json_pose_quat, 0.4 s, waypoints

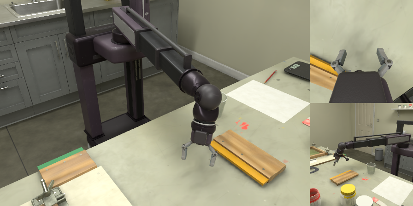R 885 -273 913, 20 -31 -93, -82 -57 1, 70. Camera 1270 -705 1493, -68 49 -55, 59 80 -1
{"arm": {"position": [0.885, -0.273, 0.913], "rotation": [0.091, 0.869, -0.456, 0.166], "gripper": 0.070}}

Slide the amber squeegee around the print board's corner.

{"arm": {"position": [0.920, -0.117, 0.914], "rotation": [0.129, 0.736, -0.650, 0.140]}}
